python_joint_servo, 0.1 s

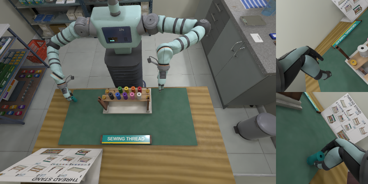R joints 3 70 -14 111 72 -57 29, 415 -385 58, 0 -1 -100, 97 26 0, 14, tips 13 20 104, 13 55 105, 5 36 61. L joints 69 87 -56 127 92 -83 87, 447 269 268, 0 0 -100, -100 0 0, 25, tips 12 -13 104, 12 -65 105, 5 -36 62. Torso joints 328. Base. Camera 830 178 913, -48 -5 -88, -1 100 -5
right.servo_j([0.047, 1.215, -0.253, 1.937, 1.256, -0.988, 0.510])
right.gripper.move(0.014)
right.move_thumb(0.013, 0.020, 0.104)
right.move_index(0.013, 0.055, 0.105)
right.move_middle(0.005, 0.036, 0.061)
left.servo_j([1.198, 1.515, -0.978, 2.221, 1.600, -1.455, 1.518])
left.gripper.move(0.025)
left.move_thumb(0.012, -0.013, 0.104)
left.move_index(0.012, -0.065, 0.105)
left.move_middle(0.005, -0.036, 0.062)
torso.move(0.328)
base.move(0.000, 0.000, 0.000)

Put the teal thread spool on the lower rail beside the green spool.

right.gripper.move(0.000)
right.move_thumb(0.014, 0.039, 0.099)
right.move_index(0.015, 0.038, 0.100)
right.move_middle(0.005, 0.036, 0.058)
left.move_thumb(0.012, -0.014, 0.104)
left.move_middle(0.005, -0.037, 0.062)
